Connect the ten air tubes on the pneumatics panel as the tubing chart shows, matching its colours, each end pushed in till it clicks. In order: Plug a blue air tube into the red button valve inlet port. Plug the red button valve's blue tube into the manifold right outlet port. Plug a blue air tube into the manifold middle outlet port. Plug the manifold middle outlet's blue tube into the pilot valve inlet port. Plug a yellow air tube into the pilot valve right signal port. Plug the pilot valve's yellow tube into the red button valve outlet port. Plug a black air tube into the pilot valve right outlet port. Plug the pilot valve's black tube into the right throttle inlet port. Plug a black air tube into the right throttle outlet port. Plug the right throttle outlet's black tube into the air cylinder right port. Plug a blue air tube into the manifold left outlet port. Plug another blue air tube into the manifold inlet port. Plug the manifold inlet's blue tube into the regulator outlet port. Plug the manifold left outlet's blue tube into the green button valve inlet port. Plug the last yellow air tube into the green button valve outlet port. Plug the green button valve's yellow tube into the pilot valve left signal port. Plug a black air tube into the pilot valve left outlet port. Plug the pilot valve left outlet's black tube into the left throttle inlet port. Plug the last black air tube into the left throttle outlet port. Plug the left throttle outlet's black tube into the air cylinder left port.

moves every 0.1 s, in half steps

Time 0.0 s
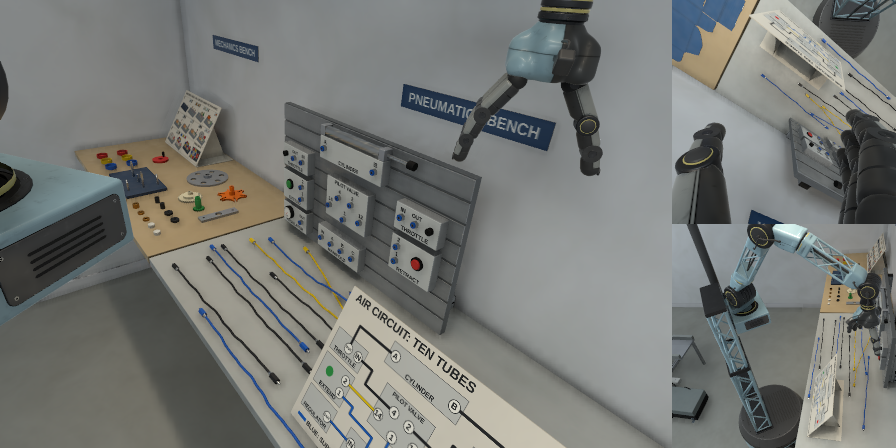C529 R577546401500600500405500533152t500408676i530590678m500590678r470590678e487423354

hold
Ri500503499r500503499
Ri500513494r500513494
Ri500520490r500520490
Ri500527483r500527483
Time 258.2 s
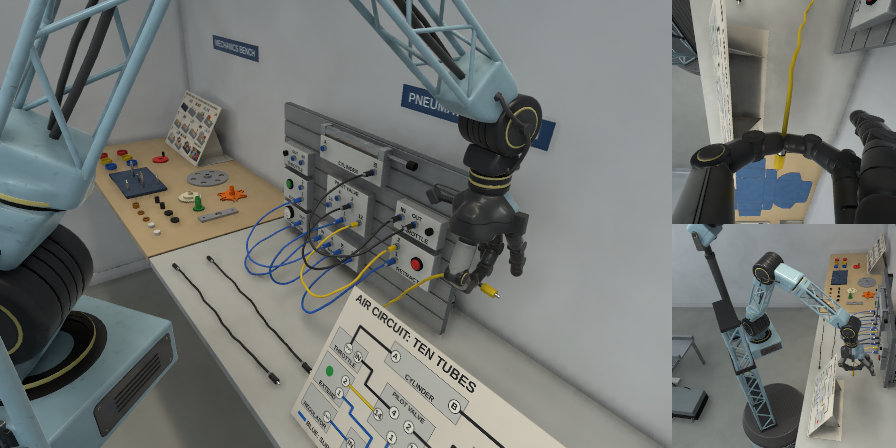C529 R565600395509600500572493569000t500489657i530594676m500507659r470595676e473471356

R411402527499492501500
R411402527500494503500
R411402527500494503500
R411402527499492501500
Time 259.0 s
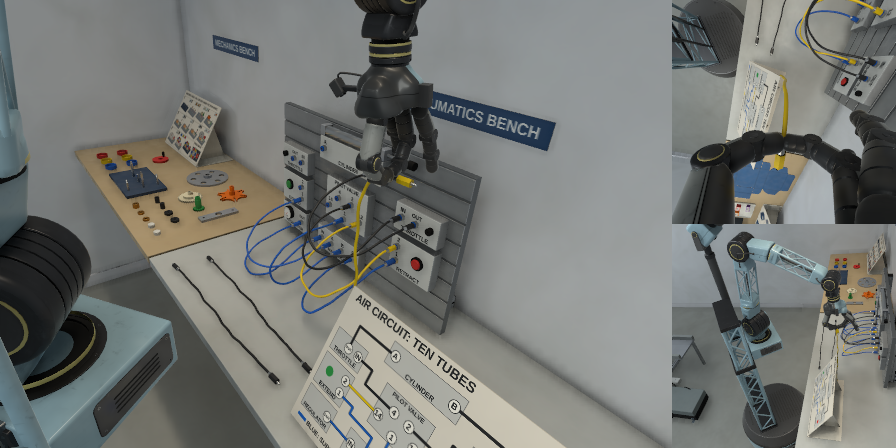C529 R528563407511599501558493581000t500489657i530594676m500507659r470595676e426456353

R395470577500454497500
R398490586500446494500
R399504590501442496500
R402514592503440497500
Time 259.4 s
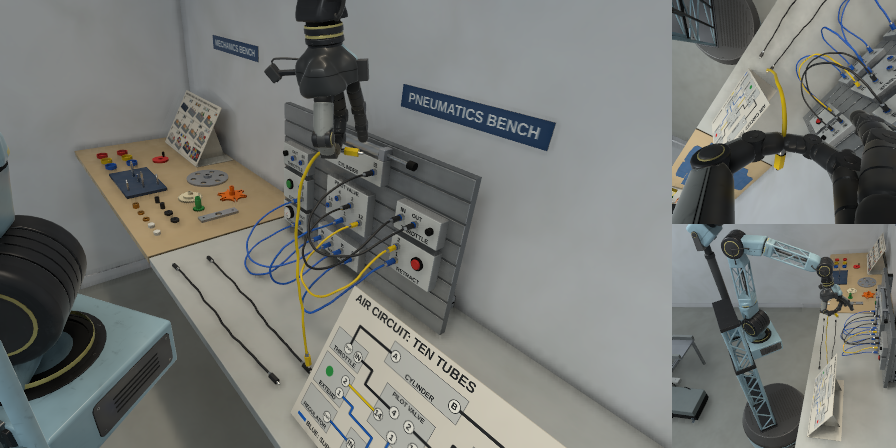C529 R506559425514599505523492597000t500489657i530594676m500507659r470595676e412455352

R404516594504438496500
R404516594504438496500
R402516592504438496500
R407516594507440495500
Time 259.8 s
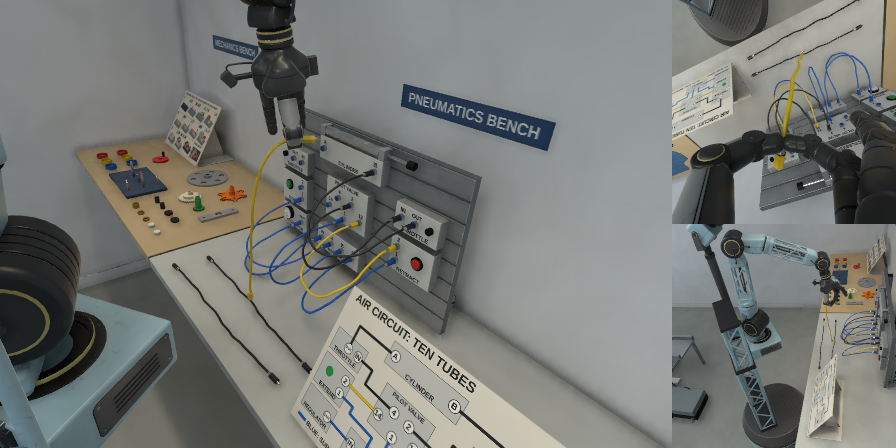C529 R482563448514598514471490595000t500489657i530594676m500507659r470595676e408455351

R408520595508440497500
R415532599507446498500
R430544604506454500500
R450558603506466500500
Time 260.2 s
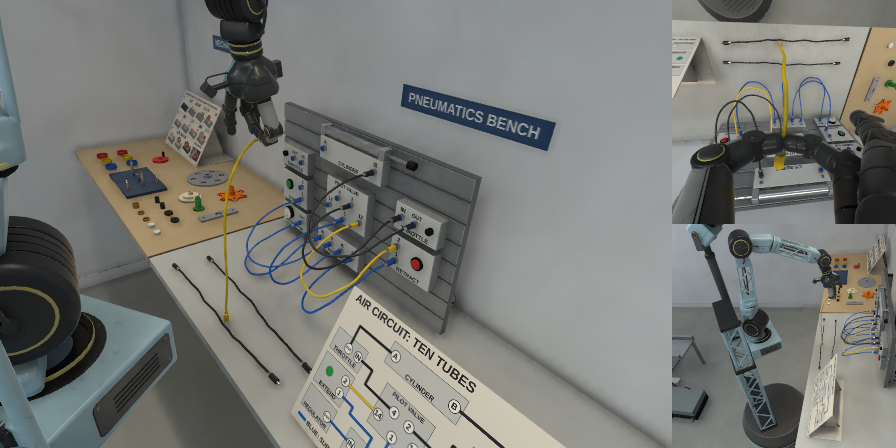C529 R466571469509597522438488577000t500489657i530594676m500507659r470595676e416455356

R464568599506478500500e594514564
R476572595504488501500e601522573
R490576588
R494580587504498501500
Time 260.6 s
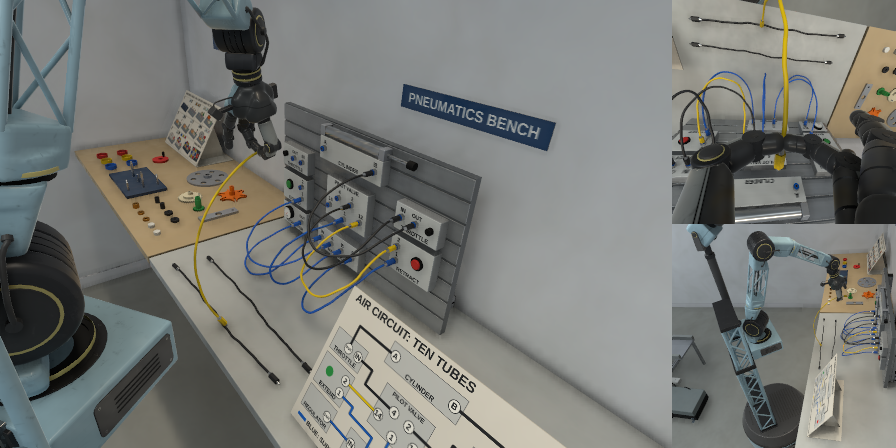C529 R462586489507597523432488572000t500489657i530594676m500507659r470595676e436460372

R494582587
R496584588
R497590595
R498594598
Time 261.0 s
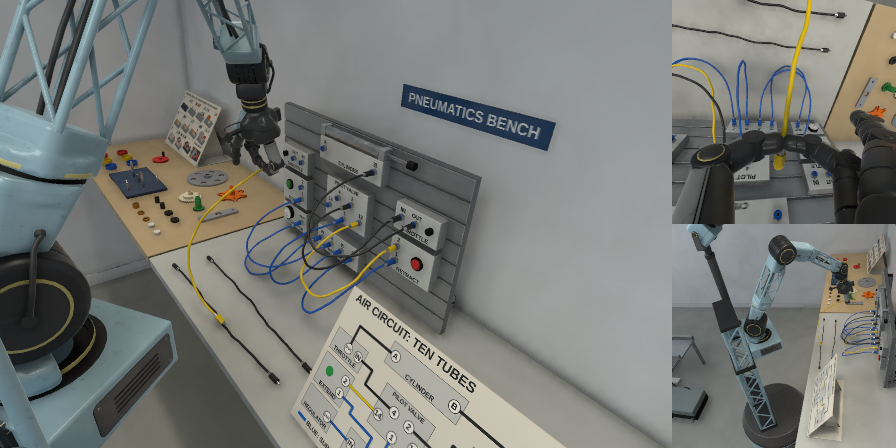C529 R461605509507597524432487572000t500489657i530594676m500507659r470595676e450470394

R496594599
R498594598
R498594598
R499596599
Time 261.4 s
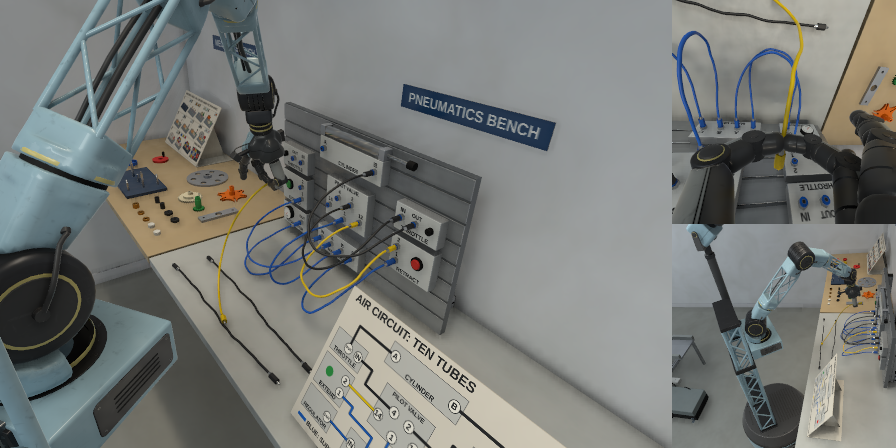C529 R461624530506597524432487572000t500489657i530594676m500507659r470595676e456487418

R505596599
R513588590
R514564564m500475483
R516538536
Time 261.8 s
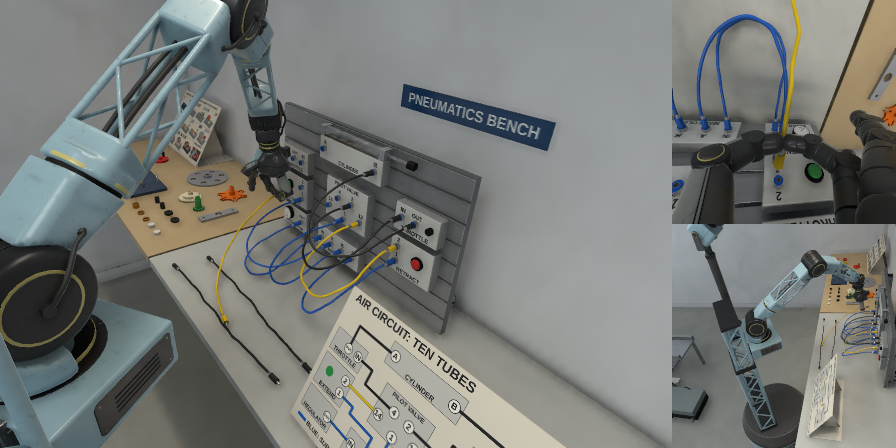C529 R464640547507597524432487572000t500489658i530594676m500507659r470595676e458505436

R511516515
R505506507
R501504501
Rm500475482
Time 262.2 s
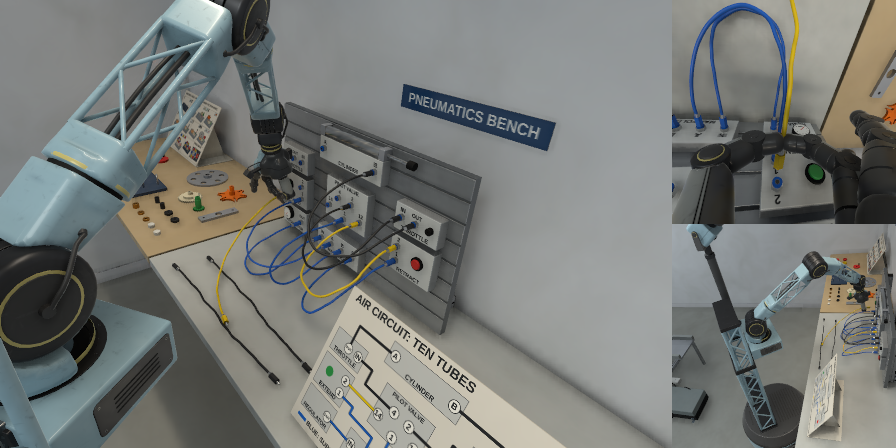C529 R465642548507597525432486572000t500489658i530594676m500507659r470595676e459507438

hold
hold
R500500500
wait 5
R501498501
R503496503
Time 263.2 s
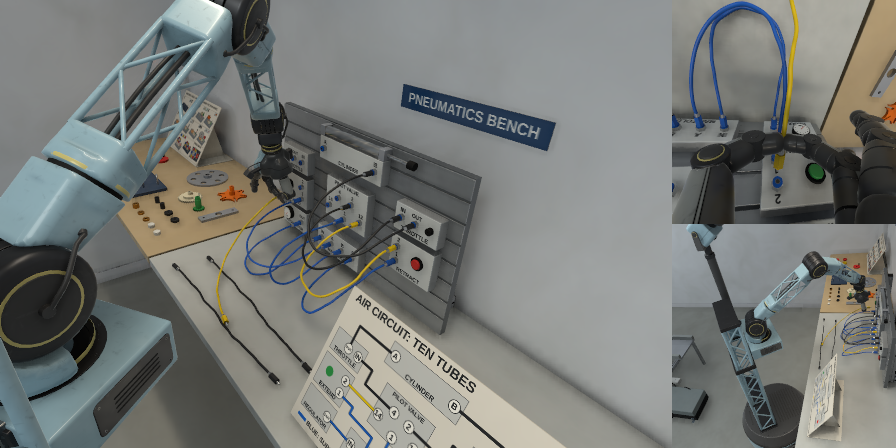C529 R465642548507597525432486572000t500489658i530594676m500507659r470595676e459507438

R504496504
R506496505
R505494507
R505494507
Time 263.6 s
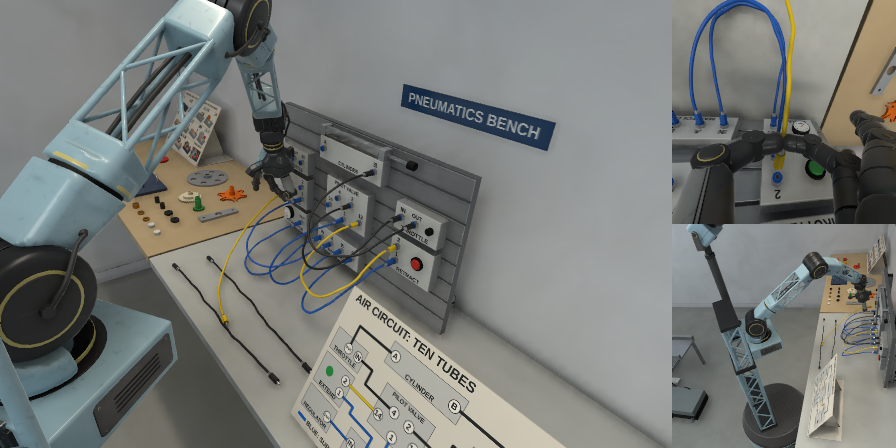C529 R466641549507597525432486572000t500489658i530594676m500507659r470595676e459508438

R506494505
R506494505
R506496505
R505500507
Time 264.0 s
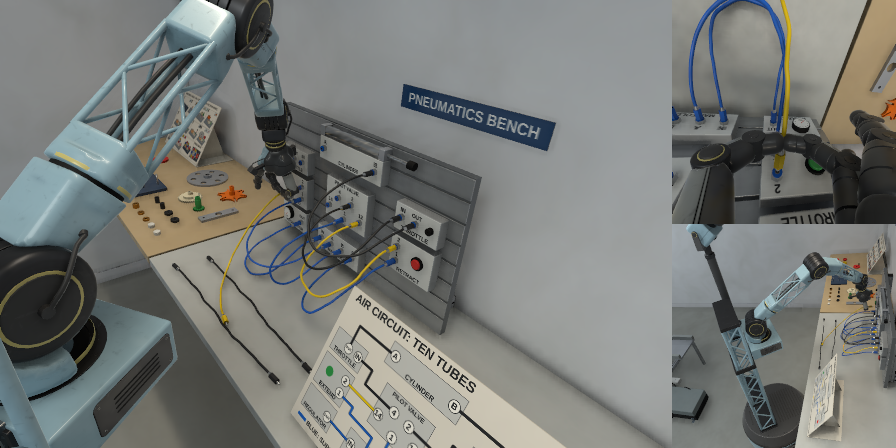C529 R467640551507597525432486572000t500489658i530594676m500507659r470595676e460508438

R506504508
R506504508
R507504507
R506504505
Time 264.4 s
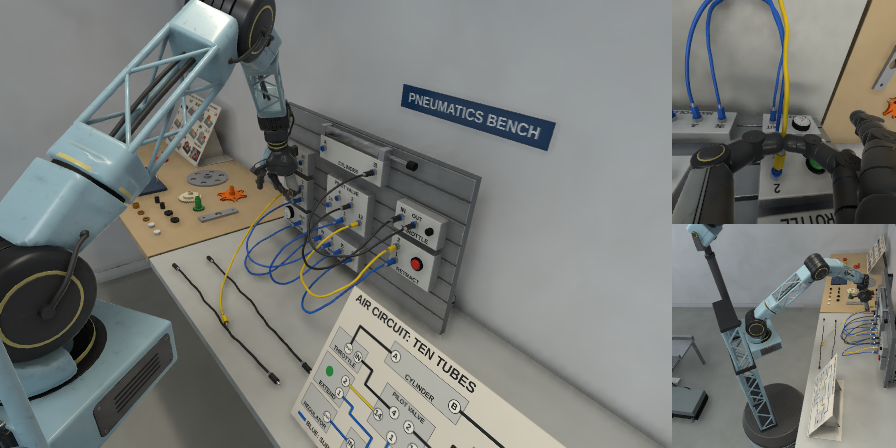C529 R469641552507597525432486572000t500489658i530594676m500507659r470595676e461510439

R507504507
R507502507
R507500507t500515490m500477484r500499500
R509500508t500512492i500499501m500481487r500499501
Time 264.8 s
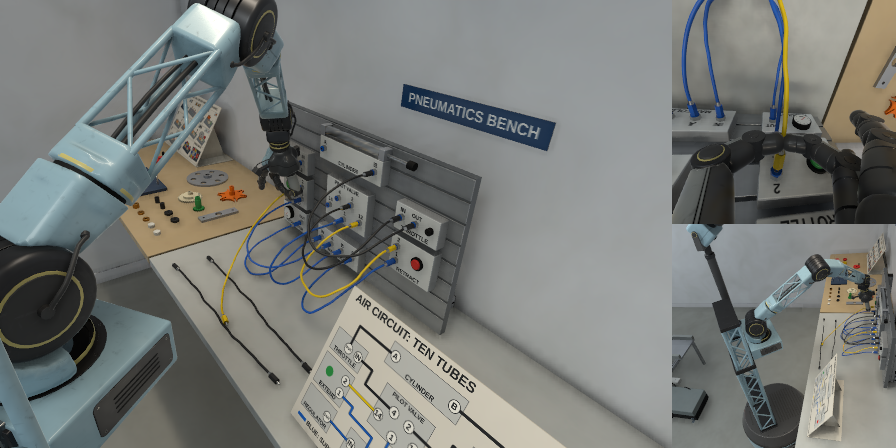C529 R470641554507597525432486572000t500489658i530594676m500507659r470594676e461512440

R500500500t500514491m500478485
R500498497t500515490m500476483
hold
Ri500501499r500500499
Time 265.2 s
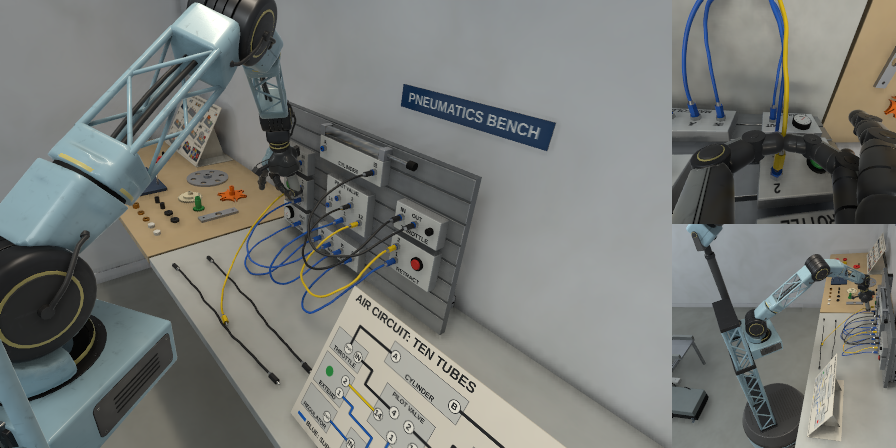C529 R470641553507597525432486572000t500489658i530594677m500507659r470594677e461511440

hold
Rr500501499
Rt500516489
R504496498m500475482
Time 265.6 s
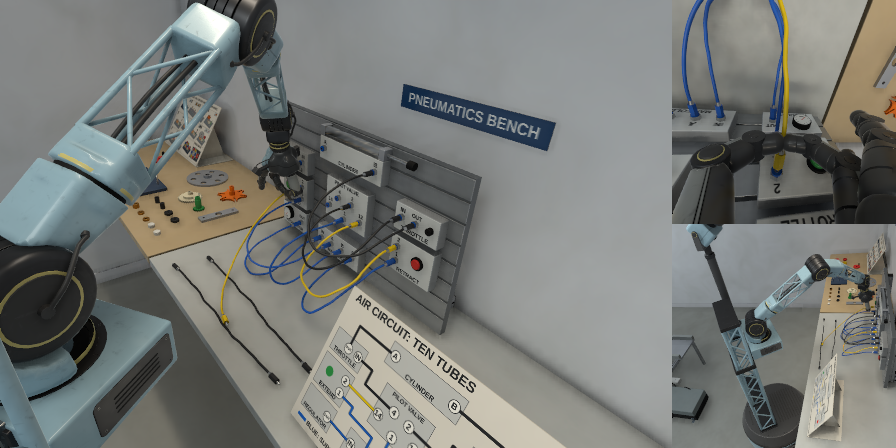C529 R470641553507597525432486572000t500489658i530595676m500507659r470594676e461511440

R507490498
R511488502
R515490508
R519494509t500515490m500476484
